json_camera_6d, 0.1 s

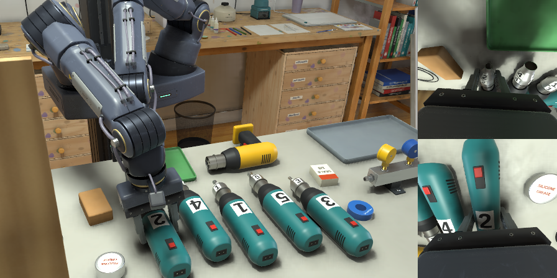R -98 177 810, 8 84 53, -91 27 -30, 55. L -144 117 905, 10 99 -1, 97 -10 24, 35. Camera 574, 4 -88 -48
{"right": {"position": [-0.098, 0.177, 0.810], "rotation": [0.400, 0.463, -0.791, -0.913, 0.275, -0.301], "gripper": 0.055}, "left": {"position": [-0.144, 0.117, 0.905], "rotation": [-0.238, 0.032, 0.971, 0.966, -0.096, 0.240], "gripper": 0.035}}

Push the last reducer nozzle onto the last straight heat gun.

{"right": {"position": [-0.098, 0.179, 0.811], "rotation": [0.392, 0.460, -0.797, -0.916, 0.272, -0.294], "gripper": 0.040}, "left": {"position": [-0.146, 0.118, 0.903], "rotation": [-0.313, 0.042, 0.949, 0.940, -0.131, 0.316], "gripper": 0.020}}
